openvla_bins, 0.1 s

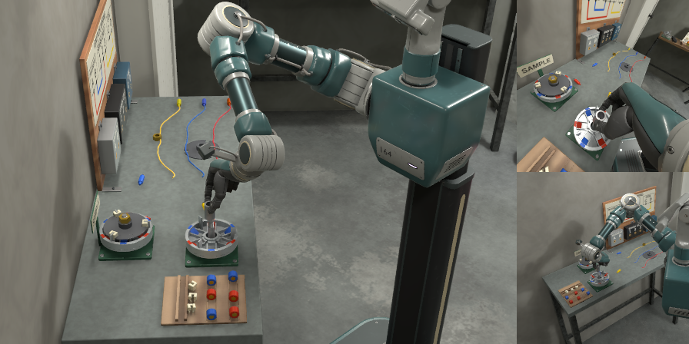R -104 66 1582, -34 83 44, -27 -54 80, 9, tips 15 29 124, 15 62 125, 6 45 63, -10 43 56, -22 42 51. Base. Camera 1063, 1 -83 -55

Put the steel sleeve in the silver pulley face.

128 131 130 130 126 128 0 128 128 128 128 128 128 128 128 128 128 128 128 128 128 128 128 128 128
